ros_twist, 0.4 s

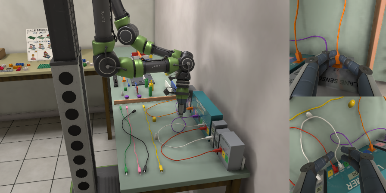R 398 -204 901, 8 22 -97, 33 91 24, 15, tips 0 -17 145, 12 16 147, -12 15 146. L 488 81 838, -5 -21 -98, 12 97 -21, 4, tips 0 11 144, 12 -11 147, -12 -11 147. Base. Camera 70 -1223 1508, 13 89 -44, 99 -16 -2

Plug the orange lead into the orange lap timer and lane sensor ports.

right_twist: {linear: {x: -0.002, y: 0.000, z: 0.001}, angular: {x: 0.00, y: 0.00, z: 0.00}}
right_gripper: {position: 0.016}
right_thumb: {thumb_x: 0.000, thumb_y: 0.000, thumb_z: 0.000}
right_index: {index_x: 0.000, index_y: 0.000, index_z: 0.000}
right_middle: {middle_x: 0.000, middle_y: 0.000, middle_z: 0.000}
left_twist: {linear: {x: 0.015, y: 0.001, z: 0.002}, angular: {x: 0.00, y: 0.00, z: 0.00}}
left_gripper: {position: 0.000}
left_thumb: {thumb_x: 0.000, thumb_y: 0.000, thumb_z: 0.000}
left_index: {index_x: 0.000, index_y: 0.000, index_z: 0.000}
left_middle: {middle_x: 0.000, middle_y: 0.000, middle_z: 0.000}
cmd_vel: {linear: {x: -0.001, y: 0.000}, angular: {z: 0.000}}
